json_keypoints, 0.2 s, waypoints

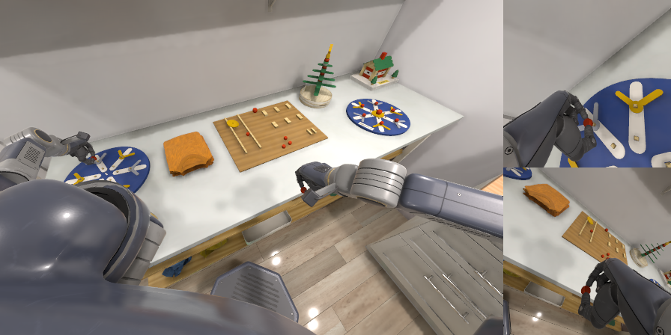R 392 -38 133, 0 0 -100, 77 64 0, 5, tips 17 32 107, 18 60 108, 6 46 63, -10 43 56, -22 42 51. L 302 808 36, 0 1 -100, -70 -71 0, 5, tips 18 -32 107, 18 -60 108, 7 -45 63, -10 -43 55, -22 -42 51. Base. Head 20 53. Camera 102 27 584, 56 20 -80, 34 -94 0
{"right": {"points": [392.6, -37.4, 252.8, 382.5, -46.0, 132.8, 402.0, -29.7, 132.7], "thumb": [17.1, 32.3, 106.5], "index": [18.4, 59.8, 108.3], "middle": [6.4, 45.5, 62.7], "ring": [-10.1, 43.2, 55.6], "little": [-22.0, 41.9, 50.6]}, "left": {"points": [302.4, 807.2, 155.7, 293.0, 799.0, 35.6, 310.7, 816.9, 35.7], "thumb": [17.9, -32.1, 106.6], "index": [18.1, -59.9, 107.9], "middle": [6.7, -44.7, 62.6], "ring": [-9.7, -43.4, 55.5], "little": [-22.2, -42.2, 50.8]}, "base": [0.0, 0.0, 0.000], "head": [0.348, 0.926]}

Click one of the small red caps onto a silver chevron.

{"right": {"points": [392.6, -37.5, 252.8, 384.6, -44.3, 132.9, 399.9, -31.5, 132.8], "thumb": [16.7, 36.1, 103.6], "index": [19.5, 53.6, 104.7], "middle": [6.4, 45.1, 63.1], "ring": [-10.2, 43.5, 55.5], "little": [-21.4, 41.4, 50.9]}, "left": {"points": [303.4, 808.2, 151.4, 296.1, 800.8, 31.5, 310.2, 815.0, 31.4], "thumb": [18.2, -36.3, 103.9], "index": [19.1, -54.9, 105.2], "middle": [6.7, -44.8, 62.5], "ring": [-9.8, -43.6, 55.3], "little": [-21.7, -41.7, 51.1]}, "head": [0.345, 0.926]}
